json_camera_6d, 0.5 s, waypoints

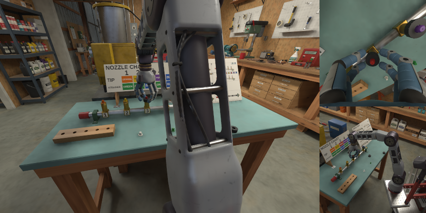R -70 -44 665, -1 89 45, 89 21 -40, 30, tips 19 -23 147, 18 23 147, -18 23 147, -18 -26 147. Base. Head -47 27. Camera 366, 0 -89 -46
{"arm": {"position": [-0.070, -0.044, 0.665], "rotation": [0.448, -0.404, 0.798, 0.894, 0.209, -0.396], "gripper": 0.030, "thumb": [0.019, -0.023, 0.147], "index": [0.018, 0.023, 0.147], "middle": [-0.018, 0.023, 0.147], "ring": [-0.018, -0.026, 0.147]}, "base": [0.000, 0.000, 0.000], "head": [-0.818, 0.480]}

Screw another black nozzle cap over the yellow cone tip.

{"arm": {"position": [-0.040, -0.075, 0.637], "rotation": [0.066, -0.453, 0.889, 0.998, 0.034, -0.057], "gripper": 0.043, "thumb": [0.019, -0.029, 0.147], "index": [0.018, 0.029, 0.147], "middle": [-0.018, 0.029, 0.147], "ring": [-0.018, -0.029, 0.147]}, "base": [0.000, 0.000, 0.000], "head": [-0.817, 0.480]}
